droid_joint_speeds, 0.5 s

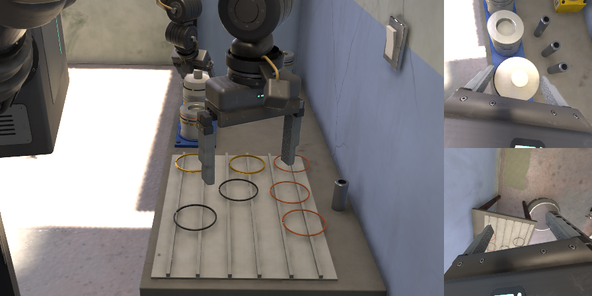R joints 150 51 -137 120 -77 31 -138, 418 -402 375, 0 0 -100, -97 -26 0, 110. L joints 102 62 -127 107 -71 -37 14, 491 570 143, 30 49 -82, 85 -53 0, 95. Torso joints 793. Base. Camera 270 -943 700, 17 86 -47, 98 -19 2

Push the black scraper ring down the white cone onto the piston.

[-0.02, -0.01, 0.00, 0.00, 0.02, -0.01, 0.01, 0.00, -0.28, -0.03, 0.10, -0.15, 0.17, -0.08, -0.12, 0.10, 0.006, 0.000, 0.000, 0.000]
